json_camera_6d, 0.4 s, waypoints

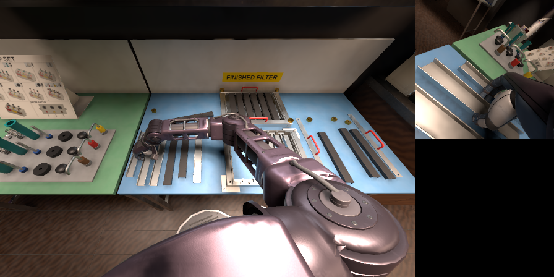R -268 84 610, 0 56 83, -100 0 0, 27, tips 13 19 104, 20 59 105, 5 59 105, -8 34 51, -18 33 45. Base. Head -20 56. Camera 575, 0 -56 -83
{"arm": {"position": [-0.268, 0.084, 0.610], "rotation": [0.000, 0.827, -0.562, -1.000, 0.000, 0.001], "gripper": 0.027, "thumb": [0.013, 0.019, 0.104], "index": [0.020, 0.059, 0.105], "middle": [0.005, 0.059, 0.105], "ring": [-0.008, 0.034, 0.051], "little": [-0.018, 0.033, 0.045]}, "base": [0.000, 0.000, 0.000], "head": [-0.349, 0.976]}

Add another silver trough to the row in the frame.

{"arm": {"position": [-0.237, 0.055, 0.569], "rotation": [0.000, 0.829, -0.559, -1.000, -0.002, -0.003], "gripper": 0.012, "thumb": [0.014, 0.034, 0.100], "index": [0.019, 0.051, 0.103], "middle": [0.005, 0.053, 0.103], "ring": [-0.008, 0.035, 0.048], "little": [-0.018, 0.034, 0.044]}, "base": [0.000, 0.001, 0.000], "head": [-0.347, 0.975]}
